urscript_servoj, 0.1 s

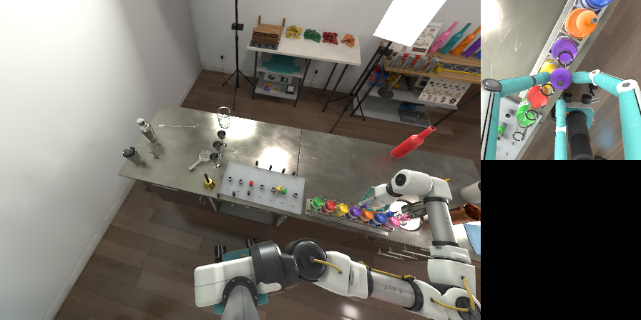R joints 92 121 -89 98 -90 92 2, 187 -663 243, 0 1 -100, -91 42 0, 36, tips 0 -22 202, 19 12 202, -25 14 200. Torso joints 541. Base. Camera 35 -26 1149, 49 -8 -87, -17 -98 -1
servoj([1.6065, 2.1190, -1.5620, 1.7094, -1.5782, 1.6101, 0.0290])
rq_move(203)
set_thumb([0.000, -0.022, 0.202])
set_index([0.019, 0.012, 0.202])
set_middle([-0.025, 0.014, 0.200])
set_torso([0.541])
set_base([0.000, 0.000, 0.0000])

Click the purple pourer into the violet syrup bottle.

servoj([1.6009, 2.1226, -1.5584, 1.6805, -1.5855, 1.6058, -0.0035])
rq_move(224)
set_thumb([0.000, -0.019, 0.202])
set_index([0.016, 0.009, 0.201])
set_middle([-0.025, 0.015, 0.200])
set_base([0.000, 0.000, -0.0001])
